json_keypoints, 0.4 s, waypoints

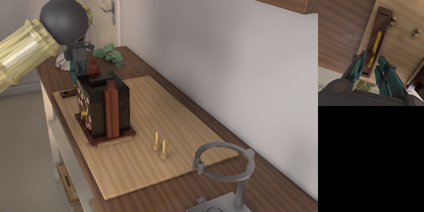R 531 323 932, 0 0 -100, 32 -95 0, 34. Base. Camera 524 -967 1517, 23 84 -49, 97 -25 4
{"arm": {"points": [531.9, 322.5, 1052.4, 522.9, 348.4, 932.5, 540.1, 297.5, 932.3]}, "base": [0.0, 0.0, 0.000]}

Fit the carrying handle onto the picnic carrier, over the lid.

{"arm": {"points": [531.1, 323.0, 1028.9, 527.6, 332.9, 908.9, 534.0, 314.0, 908.8]}}
